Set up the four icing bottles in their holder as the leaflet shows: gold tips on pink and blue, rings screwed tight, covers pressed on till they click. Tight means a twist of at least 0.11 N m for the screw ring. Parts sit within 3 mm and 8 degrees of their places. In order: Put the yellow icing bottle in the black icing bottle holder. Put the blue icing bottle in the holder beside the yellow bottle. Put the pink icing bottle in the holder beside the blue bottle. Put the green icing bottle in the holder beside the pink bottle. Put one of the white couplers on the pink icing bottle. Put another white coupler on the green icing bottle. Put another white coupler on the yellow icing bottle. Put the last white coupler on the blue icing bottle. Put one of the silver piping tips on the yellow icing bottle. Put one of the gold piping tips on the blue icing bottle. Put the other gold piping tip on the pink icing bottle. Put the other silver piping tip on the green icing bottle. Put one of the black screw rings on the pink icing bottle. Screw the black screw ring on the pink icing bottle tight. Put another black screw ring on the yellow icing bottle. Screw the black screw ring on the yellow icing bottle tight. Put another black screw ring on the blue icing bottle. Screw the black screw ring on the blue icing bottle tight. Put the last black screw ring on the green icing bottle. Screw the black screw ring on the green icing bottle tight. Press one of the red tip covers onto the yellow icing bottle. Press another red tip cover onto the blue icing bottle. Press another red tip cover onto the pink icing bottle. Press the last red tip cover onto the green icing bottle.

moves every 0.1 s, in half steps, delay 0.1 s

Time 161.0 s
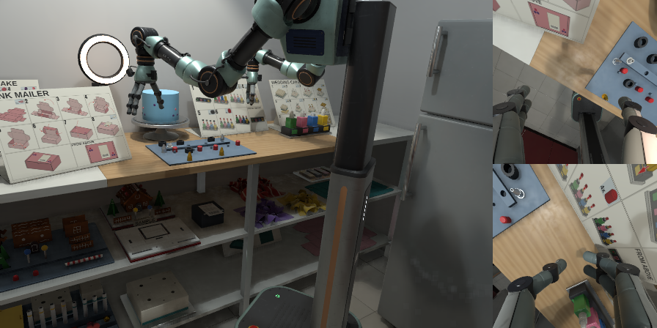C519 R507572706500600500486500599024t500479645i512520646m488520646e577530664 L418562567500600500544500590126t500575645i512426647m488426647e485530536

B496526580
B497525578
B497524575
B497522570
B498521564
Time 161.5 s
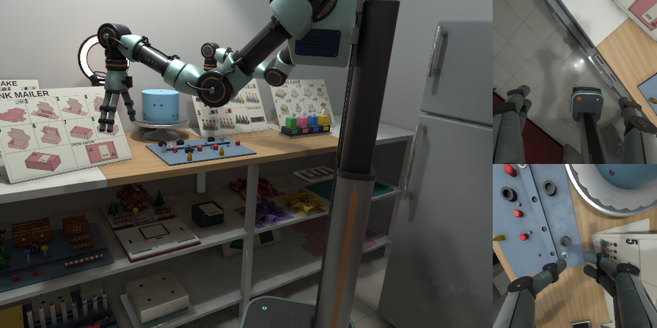C519 R461572668500600500458500591024t500479645i512520646m488520646e539530647 L415562509500600500516500599126t500575645i512426647m488426647e488530498

B498519558
B499516549
B499513542
B499510532
B499508524
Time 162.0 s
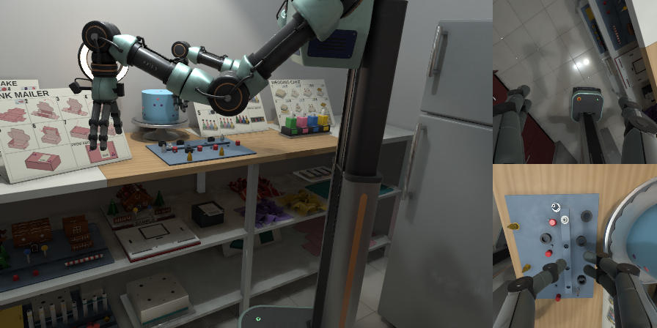C519 R437572635500600501441500581024t500479645i512520646m488520646e516530629 L423562471500600500497500600126t500575645i512426647m488426647e497530473

B500504513
hold
hold
hold
hold
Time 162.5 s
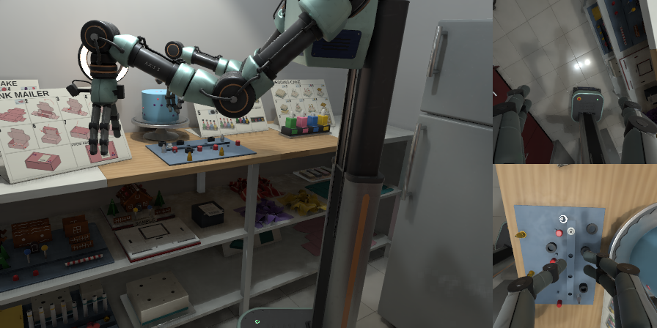C519 R433572630500600500439500579024t500479645i512520646m488520646e512530624 L425562465500600500494500600126t500575645i512426647m488426647e500530467

hold
hold
R501506494500502500500
R498520490500504500500
R495538485502516500500
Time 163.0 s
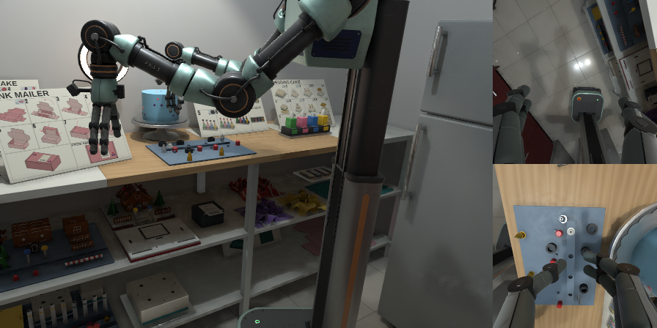C519 R433573629500600500439500579024t500479645i512520646m488520646e512530624 L425562465500600500494500600126t500575645i512426647m488426647e500530467

R492554481504530501500
R487570474505542503500
R486578470505548503500
R489568474502542502500
R494554481502534502500
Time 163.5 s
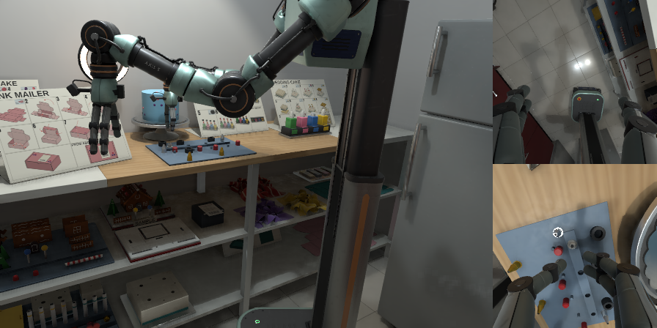C519 R430591624500600503469497595024t500479645i512520646m488520646e510535614 L425562465500600500494500600126t500575645i512426647m488426647e500530467

R498538490503524504500
R501524496503516504500
R504512499502508502500
R502504498500504500500
R502500498500502500500
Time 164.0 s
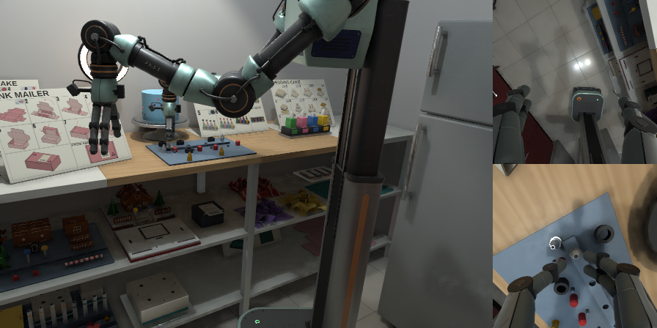C519 R429600622499600504485495599024t500479645i512520646m488520646e509536609 L425562465500600500494500600126t500575645i512426647m488426647e500530467

hold
hold
hold
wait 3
R504510499
R504522501
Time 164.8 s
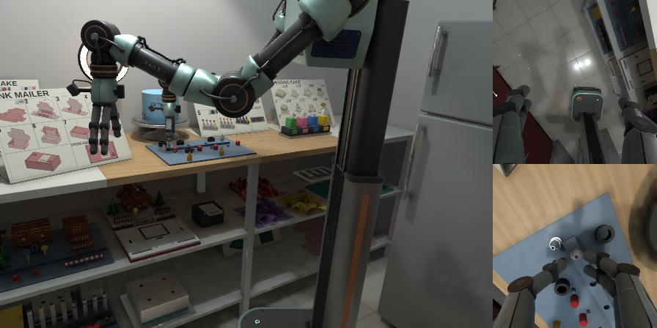C519 R429600622499600505486495599024t500479645i512520646m488520646e509536609 L425562465500600500494500600126t500575645i512426647m488426647e500530467

R504530499
R504528497
R504520497
R502508500
hold
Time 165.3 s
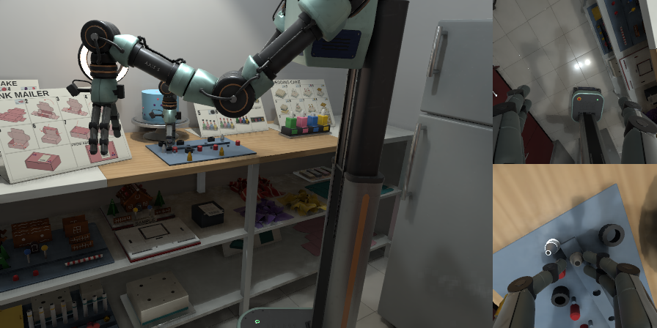C519 R429607622500600505486495599024t500479645i512520646m488520646e508537608 L425562465500600500494500600126t500575645i512426647m488426647e500530467

hold
hold
Rt500505500i500495500m500495500
hold
Rt500505500
Rt500505500i500495500m500495500
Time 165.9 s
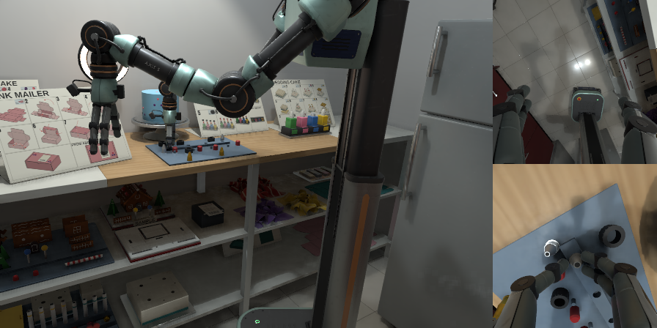C519 R429607622499600505486495599016t500483645i512516647m488516646e508536608 L425562465500600500494500600126t500575645i512426647m488426647e500530467

Rt500505500i500495500m500495500
Rt500505500i500495500m500495500
Rt500505500i500495500m500495500
R502496498t500499500i500500499m500495500
R502486498t500502499i500498499m500499499
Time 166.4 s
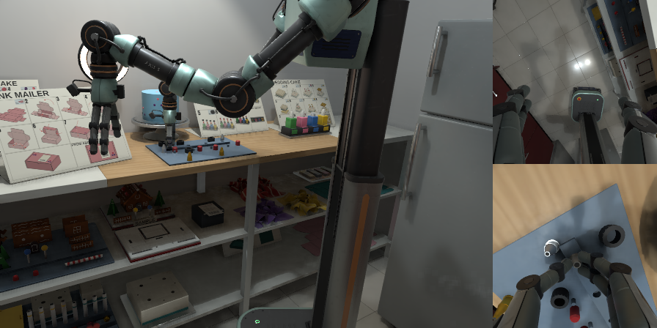C519 R429607622499600505486495599007t500488646i512512647m488511647e508536608 L425562465500600500494500600126t500575645i512426647m488426647e500530467

R504472499t500506497i500495498m500497498
R508452509t500510496i500493498m500496498
R514436520t500508497i500495498m500497498
R526422542498494498500i500495498
R538416558496490499500i500494498m500495498
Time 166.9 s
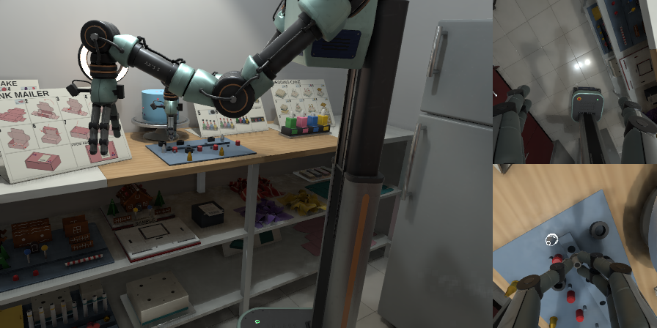C519 R432594627499600504484496599005t500489645i512512647m488511646e512535615 L425562465500600500494500600126t500575645i512426647m488426647e500530467

R542412567496486499500t500508497i500493497
R542410567496484499500i500492497m500494498
R535424554496488499500
R529438543496490499500
R520456531498492498500
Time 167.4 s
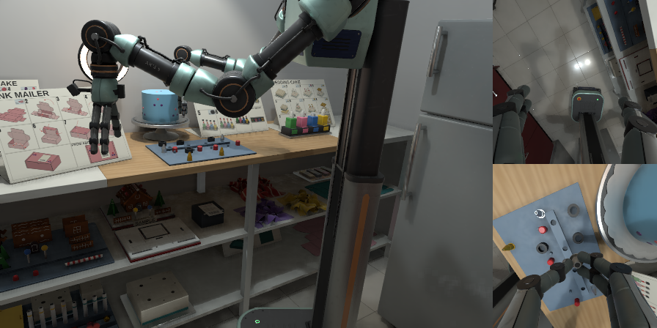C519 R441575641499600501473499596005t500489645i512512646m488510646e519527633 L425562465500600500494500600126t500575645i512426647m488426647e500530467

R514470520
R510484508
R507490505500498500500
hold
hold
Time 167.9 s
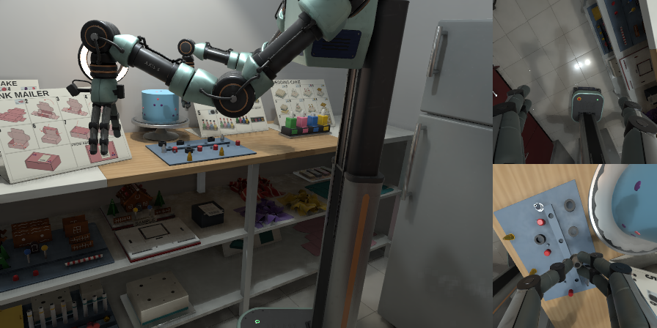C519 R443569646500600500470500595005t500489645i512512646m488510646e522521639 L425562465500600500494500600126t500575645i512426647m488426647e500530467

hold
B499499497
B497495489
B493491477
R505498503 B488486464
R507498507498500500500 B484482453
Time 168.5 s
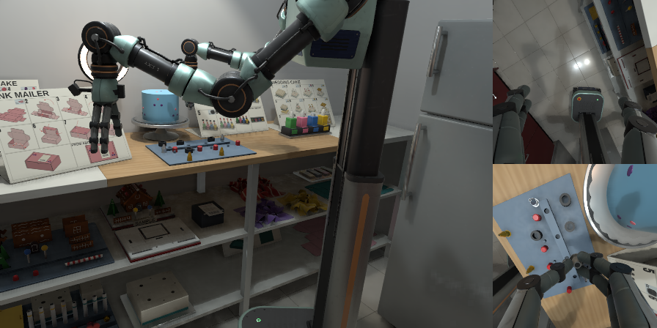C519 R448569651500600501473499596005t500489645i512512646m488510646e527521643 L424562471500600500497500600126t500575645i512426647m488426647e499530472

B481477442
B479475436
B476473429
B474471423
B474471422
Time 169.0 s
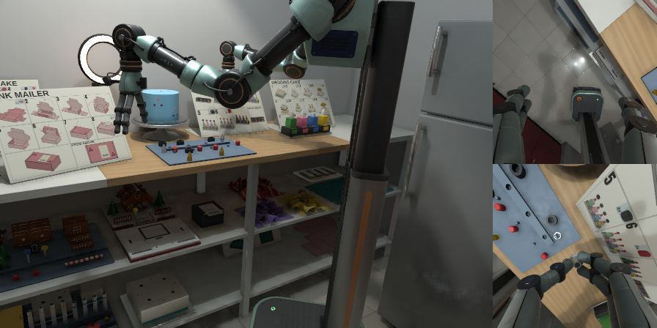C519 R489569687500600500495500600005t500489645i512512646m488510646e565521661 L427562517500600500519500598126t500575645i512426647m488426647e500530500

B474471421
B475472424
B476473430
B478475435
B481479443
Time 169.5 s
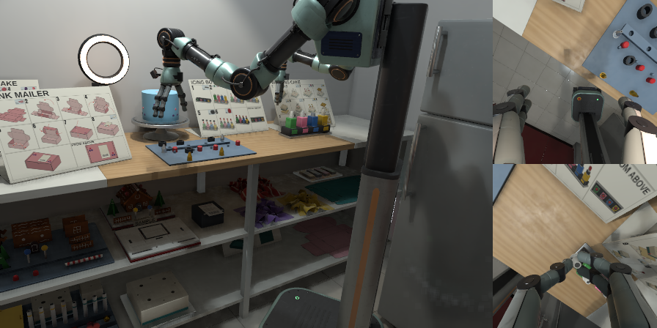C519 R552569718500600500523501597005t500489645i512512646m488510646e617521672 L445562572500600500545500589126t500575645i512426647m488426647e510530535

B485483454
B489487465
B494491477
R497498496 B498496490
hold
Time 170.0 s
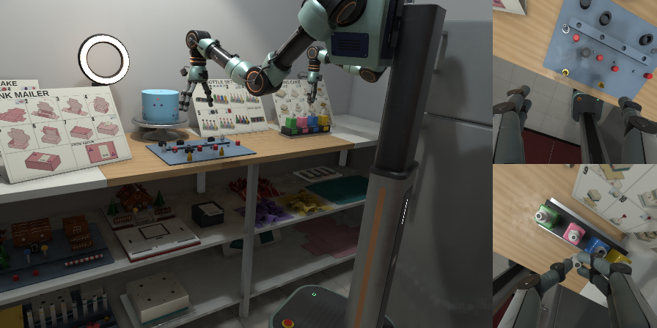C519 R591569727499600500538500593005t500489645i512512646m488510646e646521671 L461561600500600500559500581126t500575645i512426647m488426647e519530553

hold
hold
hold
hold
hold
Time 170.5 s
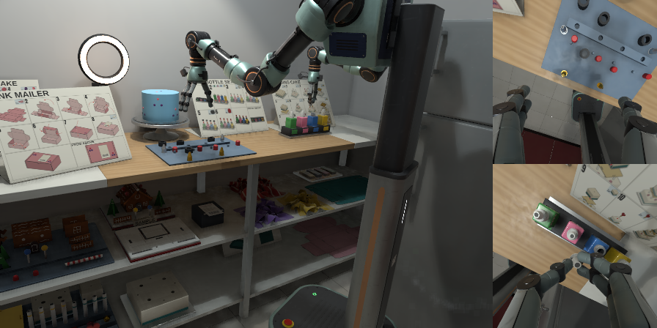C519 R590569727500600500538500592005t500489645i512512646m488510646e647521671 L460562600500600500559500581126t500575645i512426647m488426647e520530554

hold
hold
hold
R507502507
R518506519502500500500
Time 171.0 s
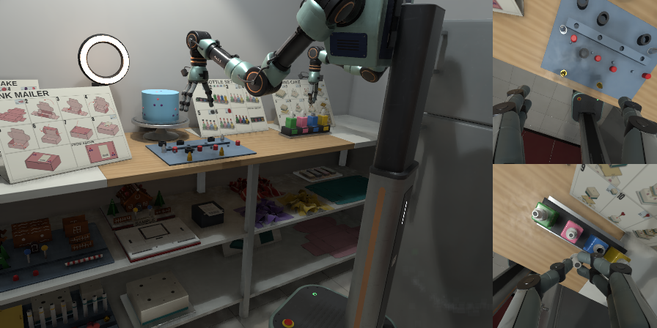C519 R591569727500600500538500592005t500489645i512512646m488510646e647521671 L461562600500600500559500581126t500575645i512426647m488426647e520530554

R531512535506498499500
R539516545508498500500
R534520538508498500500
R521518522
R508512509504500499500
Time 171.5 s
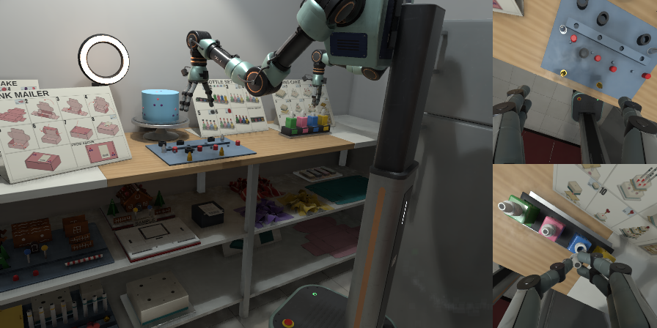C519 R598573737500600504537496593005t500489645i512512646m488510646e649519672 L461562600500600500559500581126t500575645i512426647m488426647e520530554

R502506500504500499500
hold
R502498498
hold
hold
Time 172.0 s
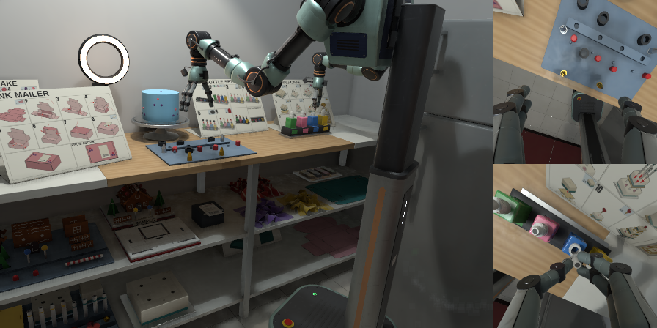C519 R599576738500600506537494593005t500489645i512512646m488510646e649520672 L461562600500600500559500581126t500575645i512426647m488426647e520530554

hold
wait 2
R499500496
R497502496
R495504497
R495506497
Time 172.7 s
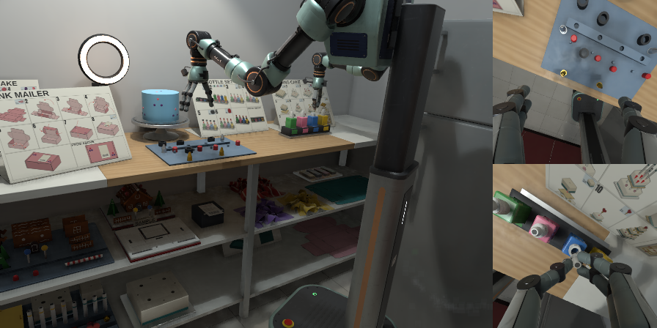C519 R599576738500600506537494593005t500489645i512512646m488510646e648520672 L461562600500600500559500581126t500575645i512426647m488426647e520530554

R495506497
R497506496
R500506498
R500508498
R500508498
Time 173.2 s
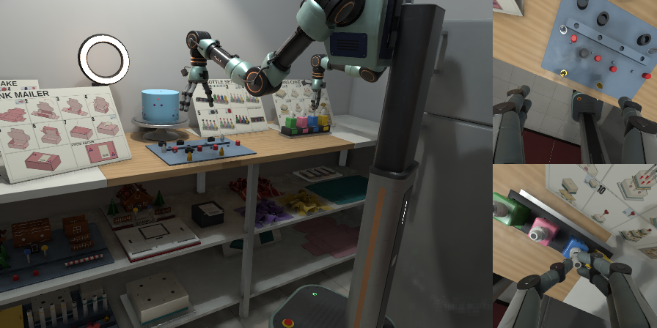C519 R598579738500600506537494593005t500489645i512512646m488510646e646521671 L461562600500600500559500581126t500575645i512426647m488426647e520530554

R501506496
R501506496
R499506496
R499506496
R501504496
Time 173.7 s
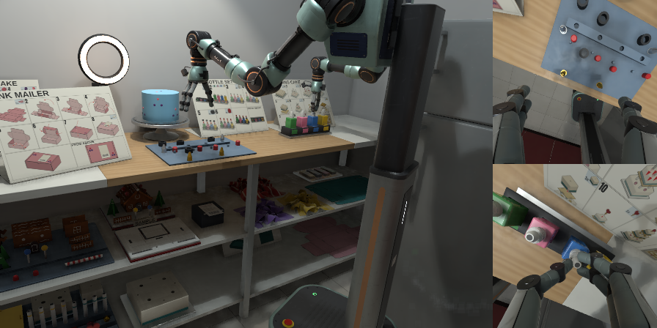C519 R597582738500600506537494593005t500489645i512512646m488510646e645523671 L461562600500600500559500581126t500575645i512426647m488426647e520530554

R502502498
R502500498
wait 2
Rt500504498i500496498m500498499
Rt500499500i500499500m500499500
Rt500498500i500502500m500502500
R501496496t500497500i500503500m500503500
R501488496t500497500i500504500m500504500
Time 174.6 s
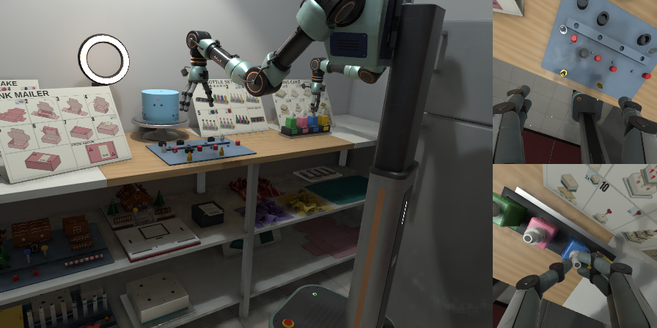C519 R597583739500600506537494593007t500487646i512512647m488511646e645523671 L461562600500600500559500581126t500575645i512426647m488426647e520530554

R501476496500498500500t500492500i500508500m500509500
R498470492500494500500t500490500i500509500m500510500
R493472487500484500500i500507500
R493478483498466498500
R492482481497450496500i500501500
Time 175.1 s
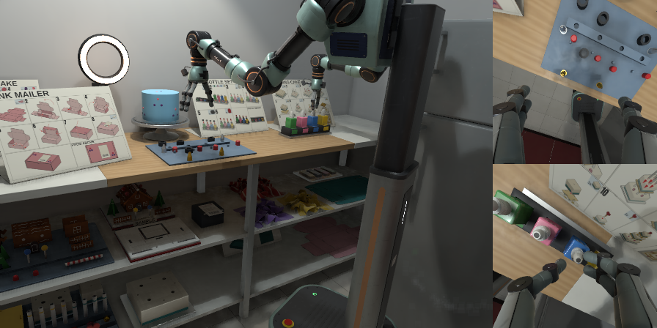C519 R597578737500600506531494595027t500478645i512522647m488521646e647521671 L461562600500600500559500581126t500575645i512426647m488426647e520530554

R490486480497434496500
R487488476497424496500
R487488476496418499500
R489486476496418499500
R489486476498418498500
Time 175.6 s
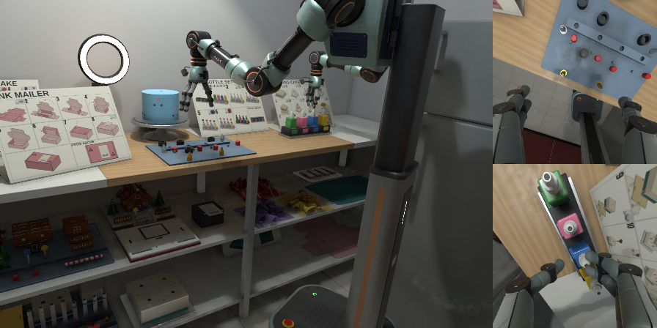C519 R594575732500600503470497595030t500476645i512523647m488523646e647522671 L461562600500600500559500581126t500575645i512426647m488426647e520530554

R490488478498424498500
R490490482496438499500
R491492485498452500500
R494494489498468500500
R498496492498480500500
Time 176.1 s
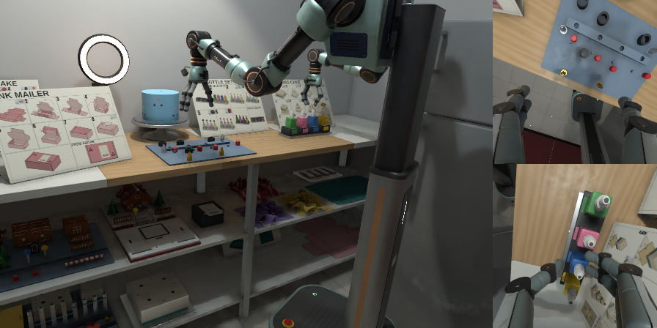C519 R591572728500600501419499559030t500476645i512523647m488523646e647522670 L461562600500600500559500581126t500575645i512426647m488426647e520530554

R501496494500488500500
hold
R501496496500498500500
hold
R499498496
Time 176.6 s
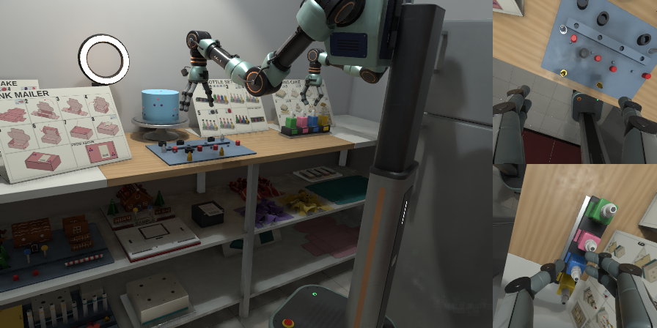C519 R591572727500600500413500550030t500476645i512523647m488523646e647523670 L461562600500600500559500581126t500575645i512426647m488426647e520530554

hold
hold
B501500505
B502501513
B503501523
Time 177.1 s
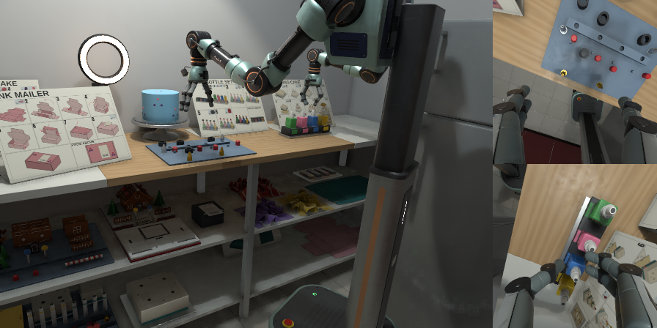C519 R590572727500600500413500550030t500476645i512523647m488523646e646523671 L461562600500600500559500581126t500575645i512426647m488426647e520530553

B504502532
B505502541
B506503548
B508504557
B509504564
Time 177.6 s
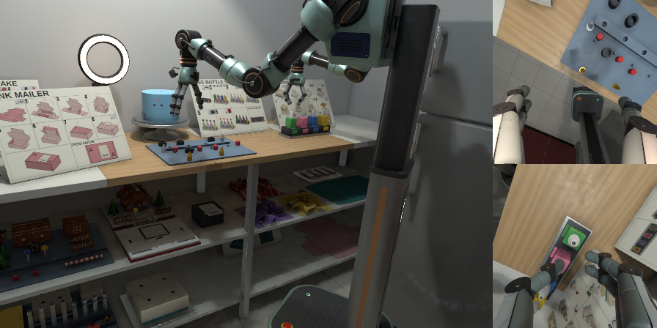C519 R565572723500600500407500538030t500476645i512523647m488523646e628523675 L453562581500600500548500588126t500575645i512426647m488426647e518530542

B509504569
B509504575
B510505577
B510505579
B511505581
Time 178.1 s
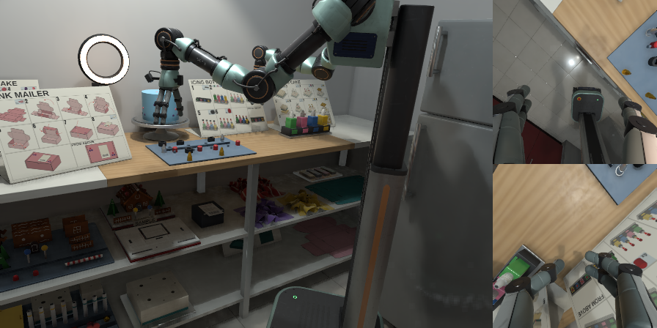C519 R515572707500600499401500512030t500476645i512523647m488523646e589523676 L446562540500600500523500597126t500575645i512426647m488426647e518530519

B511505584
B511505582
B510505580
B510505575
B509505571
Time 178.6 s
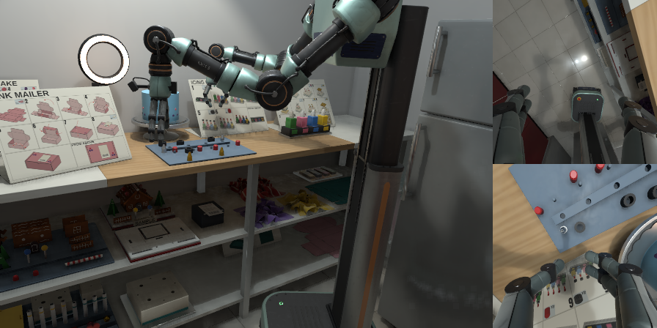C519 R467572672500600500402500482030t500476645i512523647m488523646e546523665 L451562492500600500493500600126t500575645i512426647m488426647e526530494

B508504566
B508504561
B507503553
B506503545
B504502536
